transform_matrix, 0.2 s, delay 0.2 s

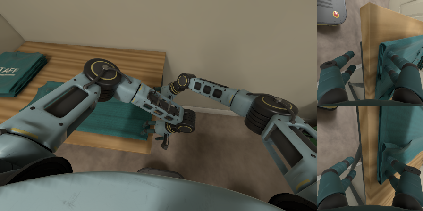R 519 75 790, 0 62 -78, 0 78 62, 70, tips 19 -43 131, 19 43 131, -19 44 131, -19 -42 131. L 324 74 789, 0 62 -79, 0 79 62, 71, tips 18 44 131, 19 -43 131, -19 -43 131, -19 44 131. Base. Head 8 58. Camera 122 9 1375, 52 7 -85, 14 -99 0
right matrix: -1.000 0.000 -0.004 0.519 -0.002 0.784 0.621 0.075 0.003 0.621 -0.784 0.790; gripper: 0.070; thumb: 0.019 -0.043 0.131; index: 0.019 0.043 0.131; middle: -0.019 0.044 0.131; ring: -0.019 -0.042 0.131
left matrix: -1.000 -0.001 0.000 0.324 -0.001 0.785 0.619 0.074 -0.001 0.619 -0.785 0.789; gripper: 0.071; thumb: 0.018 0.044 0.131; index: 0.019 -0.043 0.131; middle: -0.019 -0.043 0.131; ring: -0.019 0.044 0.131
base: 0.000 0.000 0.000
head: 0.140 1.012

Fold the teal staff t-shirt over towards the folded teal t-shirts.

right matrix: -1.000 0.000 -0.004 0.519 -0.002 0.785 0.619 0.066 0.003 0.619 -0.785 0.789; middle: -0.019 0.043 0.132; ring: -0.019 -0.043 0.131
left matrix: -1.000 0.000 0.001 0.325 0.000 0.789 0.615 0.065 -0.001 0.615 -0.789 0.788; gripper: 0.041; thumb: 0.018 0.033 0.130; index: 0.019 -0.025 0.129; middle: -0.019 -0.025 0.129; ring: -0.019 0.024 0.129
head: 0.142 1.012
